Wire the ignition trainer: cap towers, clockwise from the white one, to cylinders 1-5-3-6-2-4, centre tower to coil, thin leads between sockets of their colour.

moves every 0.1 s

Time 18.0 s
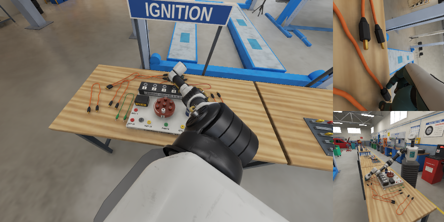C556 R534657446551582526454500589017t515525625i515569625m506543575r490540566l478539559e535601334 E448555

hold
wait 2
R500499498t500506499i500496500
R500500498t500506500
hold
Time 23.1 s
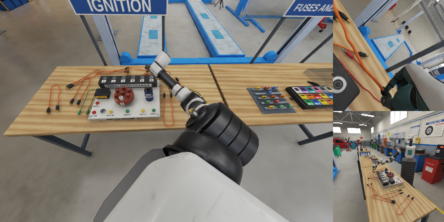C556 R493633434519595526468481593003t515536625i515562626m507545562r490543556l478542551e533606331 E448555

R498499500500500500500 B462499478
B473499484
B486499492
hold
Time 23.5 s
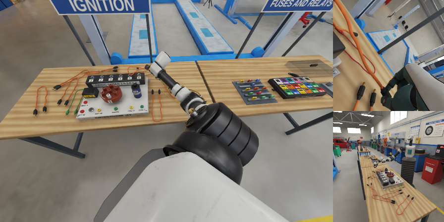C556 R493633435518595527468480592003t515536625i515562626m507545562r490543556l478542551e532606332 E448555

hold
hold
hold
hold
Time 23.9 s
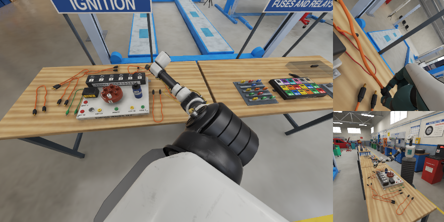C556 R494634434519595526468481593003t515536625i515562626m507545562r490543556l478542551e535606330 E448555

hold
hold
hold
hold
